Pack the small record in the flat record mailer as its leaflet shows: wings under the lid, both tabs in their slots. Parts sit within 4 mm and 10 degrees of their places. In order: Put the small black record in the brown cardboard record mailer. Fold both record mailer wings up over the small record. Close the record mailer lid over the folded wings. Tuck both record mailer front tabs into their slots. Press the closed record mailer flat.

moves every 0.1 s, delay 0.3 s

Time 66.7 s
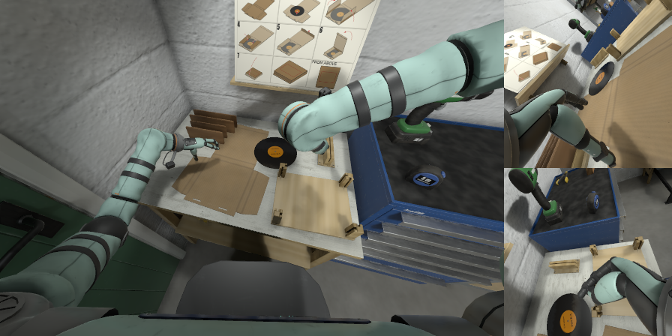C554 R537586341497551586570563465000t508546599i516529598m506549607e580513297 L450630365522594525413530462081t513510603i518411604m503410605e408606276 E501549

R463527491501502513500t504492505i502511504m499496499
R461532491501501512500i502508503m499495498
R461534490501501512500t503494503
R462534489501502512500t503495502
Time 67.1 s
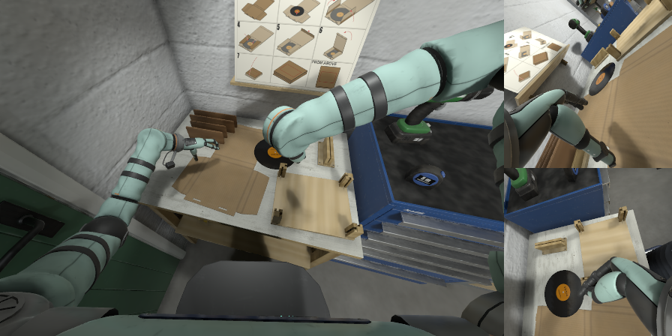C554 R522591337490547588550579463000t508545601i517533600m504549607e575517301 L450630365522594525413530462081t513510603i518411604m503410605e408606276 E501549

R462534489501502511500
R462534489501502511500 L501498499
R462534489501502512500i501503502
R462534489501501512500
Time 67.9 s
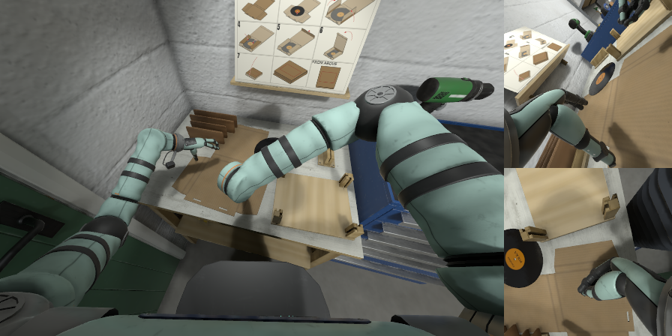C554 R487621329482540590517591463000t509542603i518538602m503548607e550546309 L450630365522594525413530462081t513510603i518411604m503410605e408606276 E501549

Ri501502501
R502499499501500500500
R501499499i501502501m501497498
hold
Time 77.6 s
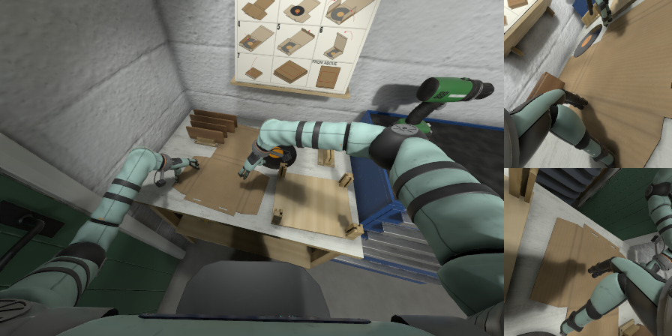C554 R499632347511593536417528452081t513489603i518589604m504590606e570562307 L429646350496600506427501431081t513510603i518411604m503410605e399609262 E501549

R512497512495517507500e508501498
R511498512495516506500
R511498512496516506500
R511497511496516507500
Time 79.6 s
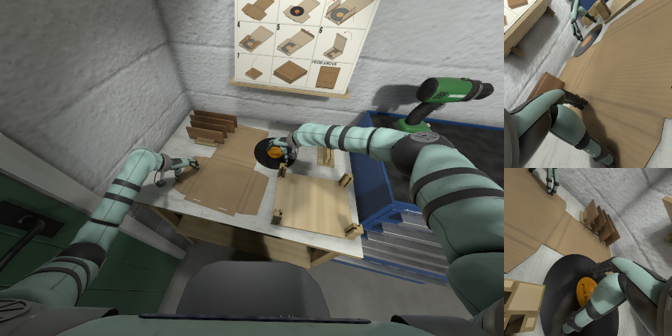C554 R525641373498600501429498571081t513489603i518589604m504590606e581564303 L429646350496600506428501431081t513511603i518411604m503410605e399609262 E501549

hold
R500498499 Lm501503501
hold
R501501498
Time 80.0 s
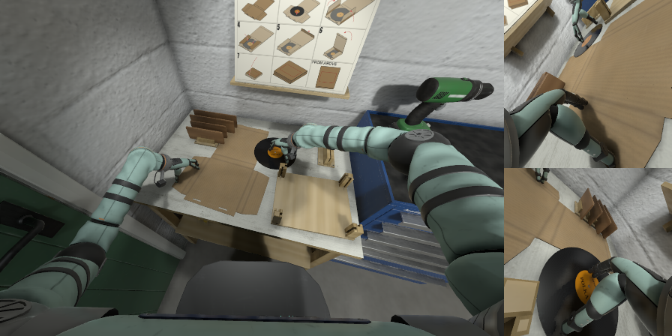C554 R526642374499600501434499575081t513489603i518589604m504590606e579563304 L429646350496600506428502431081t513511603i518411604m503410605e399609262 E501549

R501506498500501500500
R501507498
R501505498
R497503499
R491502500
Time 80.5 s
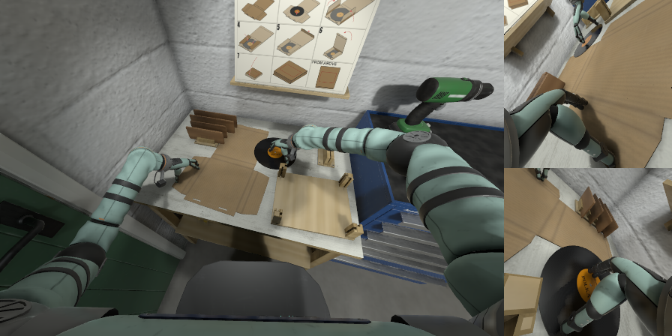C554 R527645374499600501434499575081t513489603i518589604m504590606e579564304 L429646350496600506428502431081t513511603i518411604m503410605e399609262 E501549

R484501503
R476501505 Lm502503501
R470501505
R467501505
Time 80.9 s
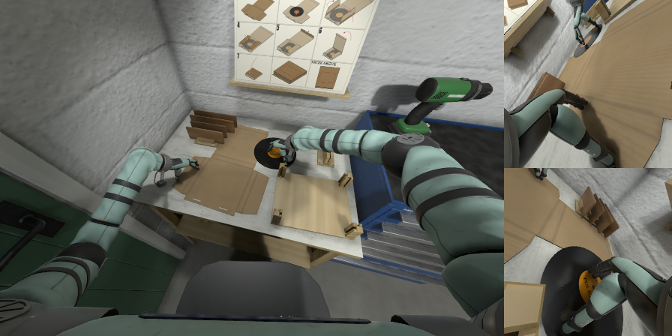C554 R524645375499600502434498575081t513489603i518589604m503589605e577565305 L429646350496600506428501431081t513511603i518411604m503410605e398609262 E501549

R466501504m501502500
R466501502e465506501
R468501499m501502500e467504500 Lm501502500
R470500496
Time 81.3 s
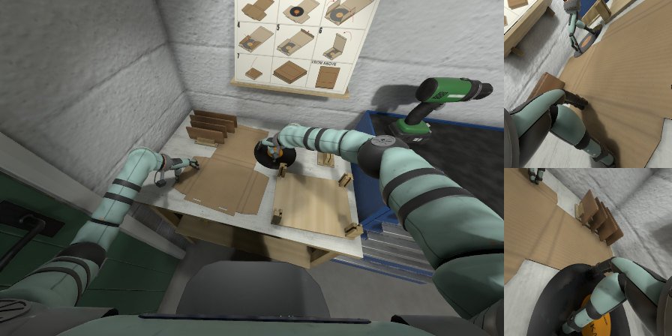C554 R511645378499600501435498576081t513489603i518589604m503589605e566568306 L429646350496600506428502431081t513511603i518411604m504411606e399609262 E501549

R478500495t500501500 Lm500502500
R491499496m501499501
Rm501498501
hold
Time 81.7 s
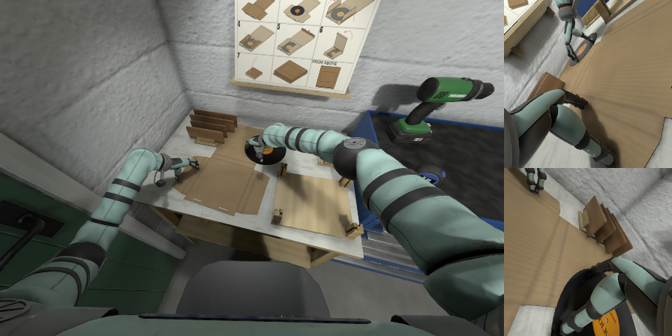C554 R498645377499600501434499575081t513489603i518589604m504592605e553570306 L429646350497600506427502431081t513511603i518411604m505410605e399609262 E501549

hold
Rm500497501 Lm500502501
Rm500496501
hold
hold
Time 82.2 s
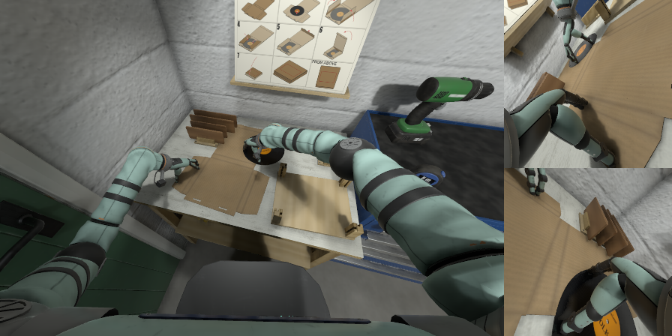C554 R496645377499600501434498576081t513490603i518589604m504592605e551570306 L429646350496600506427501431081t513511603i518411604m504410605e399609262 E501549

Rm501496501
Rm501495501
Lm499502501
Rm500495501
hold
Rm500495501
Rm500494501
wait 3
Rm501494501
Rt501500500
hold
Rt501500499m500494501
hold
Rt500501500
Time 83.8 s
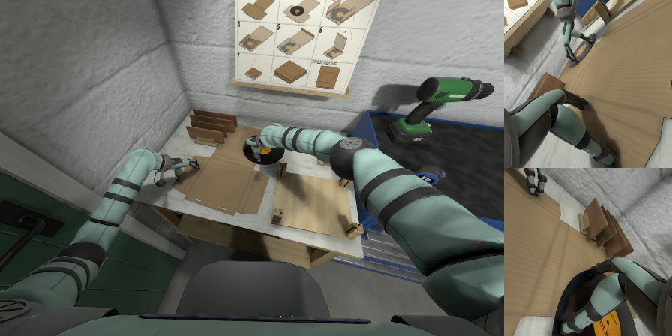C554 R496645377499600502434498575081t513490603i518589604m504590605e551570306 L429646350497600506427502431081t513511603i518411604m503410605e399609262 E501549

Rt499500501
hold
hold
hold
R508495499498500498500 Lm499502500
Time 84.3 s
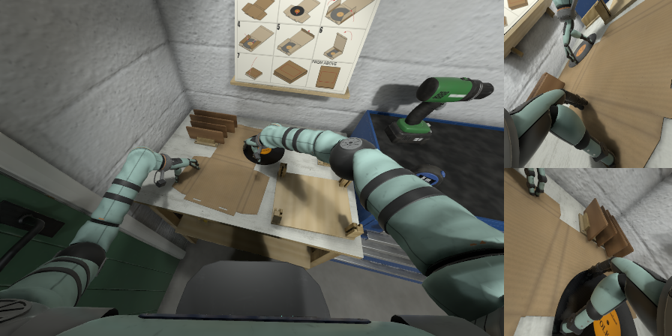C554 R496645377499600502434498575081t513490603i518589604m503590605e551570306 L429646350497600506427502431081t513511603i518411604m504410605e399609262 E501549

R516489500496500497500
R527489501496502497500m500499501
R535493501496503498500m500504500
R536497501498502499500
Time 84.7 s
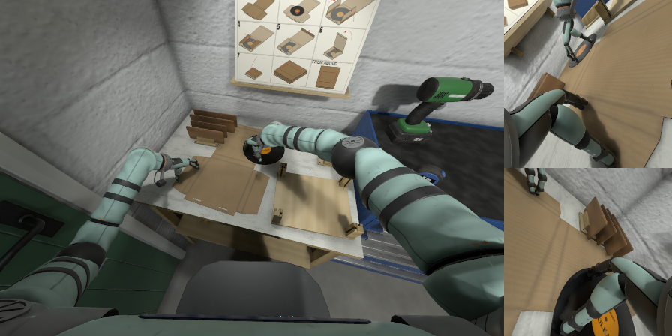C554 R498644377501600500434500575081t512490603i518589604m504586606e552569306 L429646350497600506427502431081t513511603i518411604m504410605e399609262 E501549

R531502501499501499500
R519506501m500502499
R506508499
R495505499
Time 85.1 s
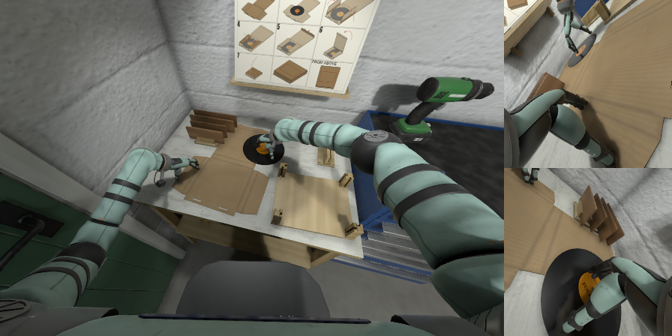C554 R513642378503600496437505577081t513490603i518589604m504588606e561566307 L429646350496600506427501431081t513511603i518411604m503411605e398609262 E501549

R488503499 Lm500502501
R481503499
R475503499m501502501
R472503496m502503501
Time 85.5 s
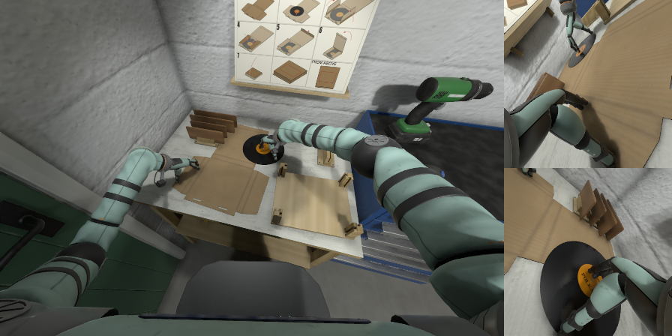C554 R514644379503600496437505578081t513490603i518589604m503588605e562568307 L429646350496600506427501431081t513511603i518411604m503410605e398609262 E501549

R472503492e476500499
R473503488m503503501e481496499
R476503485
R485502488m504501501 Lm501502501
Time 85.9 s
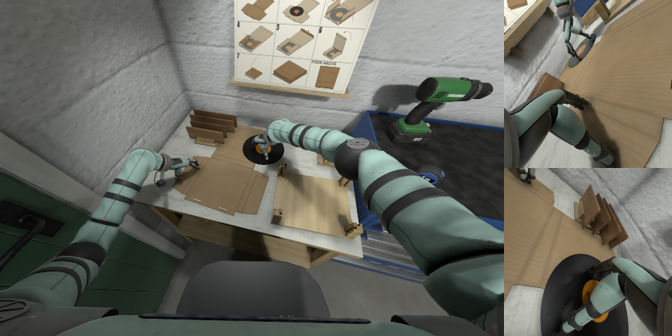C554 R504644380503600497438504578081t513490603i518589604m502589605e553570307 L429646350496600506427501431081t513511603i518411604m503411605e399609263 E501549

Rm504499501
Rm504497501
hold
R500501496m503496502 Lm500501500
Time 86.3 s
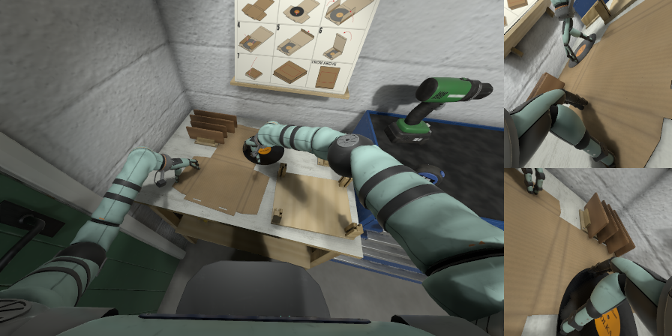C554 R496645376503600497438504578081t513490603i518589604m502593605e549567307 L429646350496600506427502431081t513511603i518411604m503410605e399609263 E501549

R501496496m503495502
R504490497499500498500m503494502
R514489500503503494500m500496501
R524492501506506490500m498500499
R528494500507508488500
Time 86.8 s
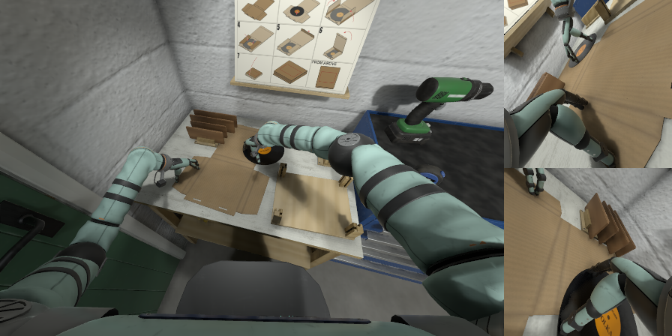C554 R496644375503600496437505578081t512490603i518589604m505592606e550567307 L429646350497600506427502431081t513511603i518411604m504410605e399609262 E501549

R530494500508508487500
R529495501508508487500e502486501
R526495501507508488500m499501500
R517496500505505492500
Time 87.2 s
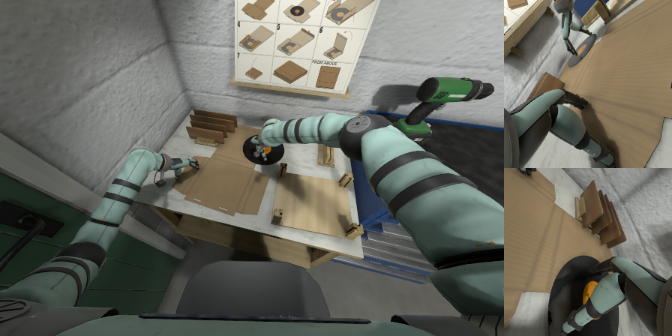C554 R506641376516599503445506583081t512490603i518589604m504589606e552555309 L429646350496600506427502431081t513511603i518411604m504410605e399609262 E501549

hold
Lm499501501
hold
hold
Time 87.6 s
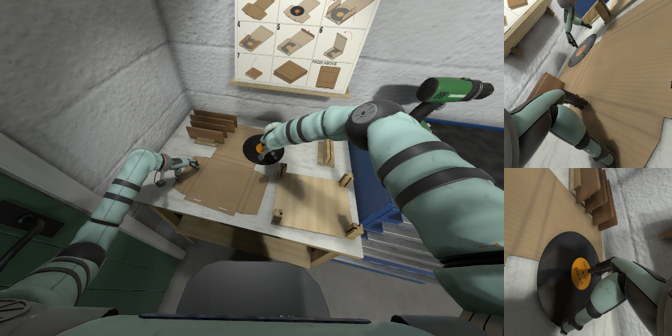C554 R517639377532594511454505589081t512490603i518589604m503590605e553550309 L429646350496600506427501431081t513511603i518411604m504410605e399609262 E501549

hold
L502501499 B501499501
L504501499499501501500 B503498505
L506501498499502501500 B506497510
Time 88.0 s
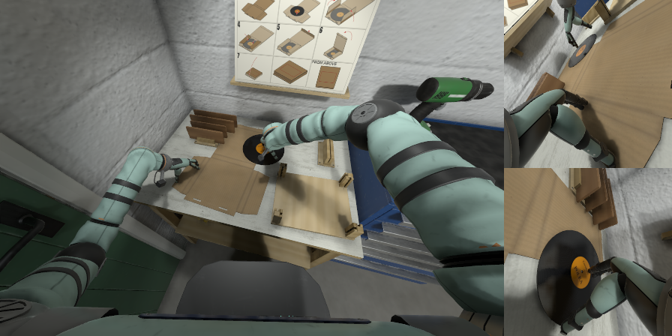C554 R517639377533594511454505589081t512490603i518589604m503590605e553550309 L429646350496600506427502431081t513511603i518411604m503410605e399609262 E501549

L508501498499503501500 B509496514
L510501497500504501500 B510495516
L510501497500504501500 B511494517
L509501496499503501500 B511494517
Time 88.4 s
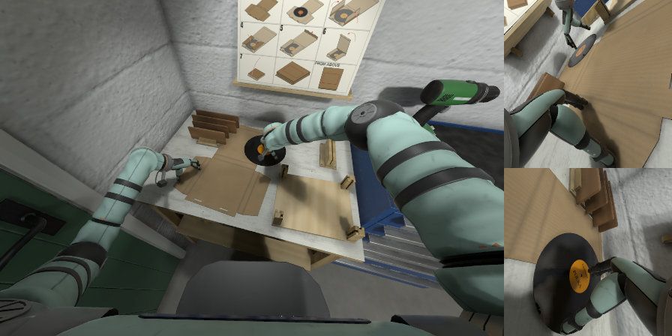C554 R517639378533594511454505589081t512490603i518589604m503590605e553550309 L431646350496600506426501433081t513511603i518411604m503410605e399609263 E501549

L508501496499503500500 B509495515
L506501497499502500500 B507497511
B504498506
L501501498
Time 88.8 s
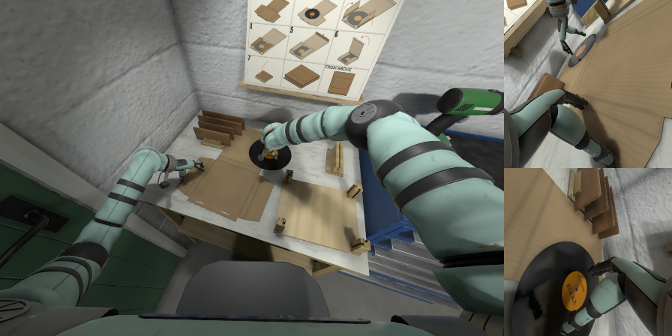C554 R517639377533594511454505589081t512490603i518589604m503590605e553550309 L434646348497600507422502437081t513511603i518411604m504411605e399610262 E501549

hold
hold
L500500500
hold
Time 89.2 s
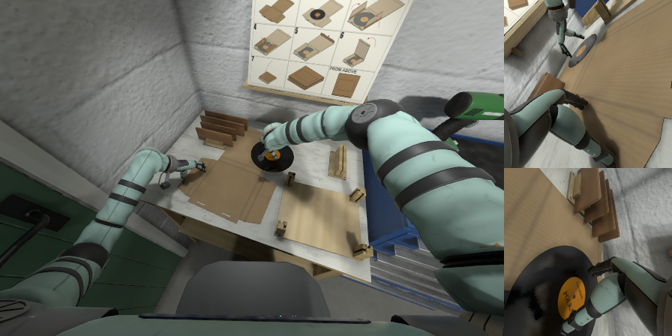C554 R517639377533594511454505589081t512490603i518589604m503590605e553550309 L436646347497600507422502438081t513511603i518411604m503410605e400610262 E501549

Lm500501500
Lm500501500
hold
hold
R524500500e520502500 L501498499500500500500
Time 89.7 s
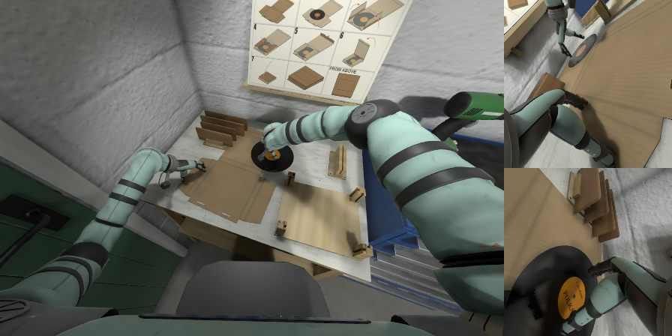C554 R517639377533594511454505589081t512490603i518589604m503590605e553550309 L436646347497600506422502438081t513511603i518411604m503410605e400610262 E501549

R547502501e539503499
R556503501e540501497
R556503501e535500495
R555502501e532500494
R550503500500501500500e526501494 Lm500499500
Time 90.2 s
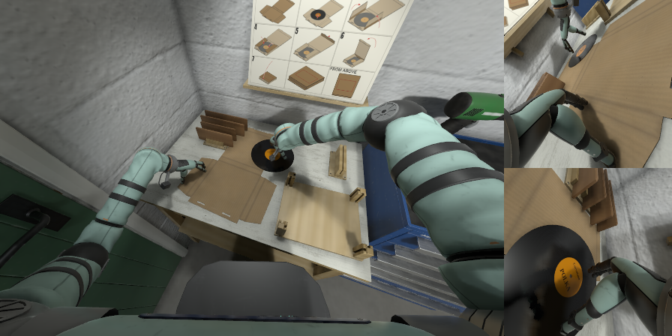C554 R530640378533594511454505589081t512490603i518589604m503590605e562550309 L436646347497600506422502438081t513511603i518411604m503411605e400610262 E501549

R531504499
R510505499
R501506499
R498505498
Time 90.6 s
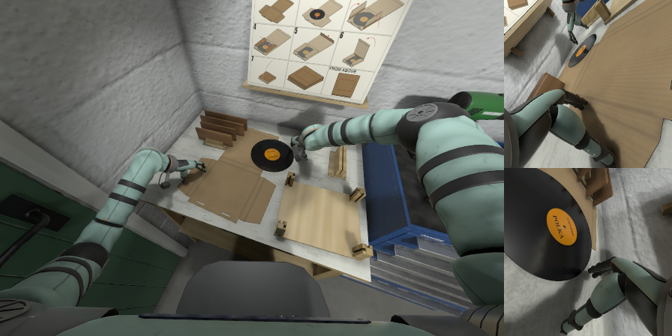C554 R552642379533594511455505589081t512490603i518589604m503590605e576550306 L436646347497600506422502438081t513511603i518411604m503411605e399610262 E501549

R499503498
L500499499
hold
hold
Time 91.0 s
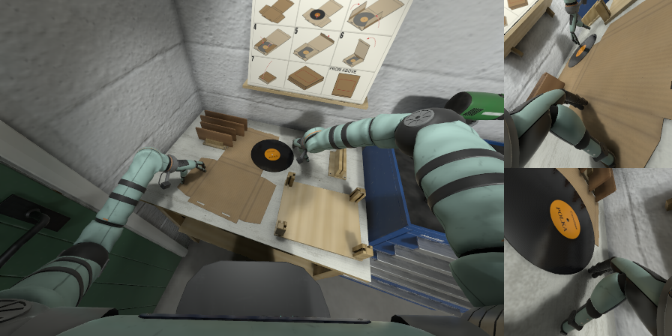C554 R553645379533594511455505589081t512490603i518589604m503590605e577552306 L436646347497600506422502438081t513511603i518411604m503410605e400610262 E501549

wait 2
R499498498
hold
R500499499
hold
Lm501501500
